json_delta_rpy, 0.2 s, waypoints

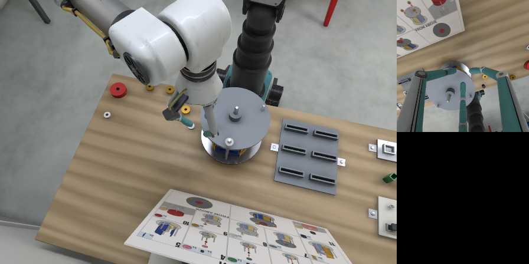R 531 -30 180, 0 1 -100, -70 -72 -1, 38, tips 0 -26 199, 22 12 199, -22 13 200. Camera 782 75 738, -37 -17 -91, -35 94 -3

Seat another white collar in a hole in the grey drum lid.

{"arm": {"position": {"x": -2.0, "y": -82.3, "z": -11.2}, "rotation": {"roll": -0.1, "pitch": 0.2, "yaw": 0.0}, "thumb": {"thumb_x": 0.0, "thumb_y": -0.8, "thumb_z": -0.1}, "index": {"index_x": 0.2, "index_y": 0.0, "index_z": -0.1}, "middle": {"middle_x": 0.3, "middle_y": -0.3, "middle_z": -0.1}}}
